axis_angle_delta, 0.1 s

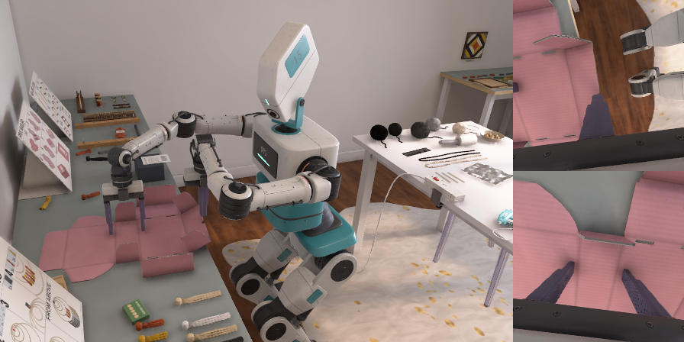R 613 -83 16, 2 15 -99, -99 12 0, 95. L 361 -14 75, 2 0 -100, -99 11 -2, 0. Base. Camera 717 1238 907, -36 -81 -46, -92 38 4

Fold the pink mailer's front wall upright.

right position: -0.3 0.1 -1.0; rotation: -0.10 0.80 0.60 0.4; gripper: 9.6
left position: 1.6 3.1 -0.6; rotation: 0.17 0.99 0.01 1.1; gripper: 4.0
base: 0.0 0.0 0.0
